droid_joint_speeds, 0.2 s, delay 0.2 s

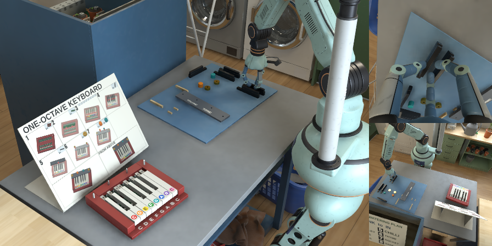R joints 27 39 107 3 30 -114, 426 -225 47, -1 0 -100, 10 99 -1, 22, tips 0 -19 147, 16 10 147, -16 9 146. Torso joints 320. Base. Camera -393 1410 1140, 48 -66 -59, -80 -59 1

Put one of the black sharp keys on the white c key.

[0.00, 0.00, 0.00, 0.00, 0.00, 0.00, 1.00, 0.000, 0.011, 0.000, -0.014, -0.012, 0.001, 0.014, -0.011, 0.001, 0.000, 0.000, 0.000, 0.00]
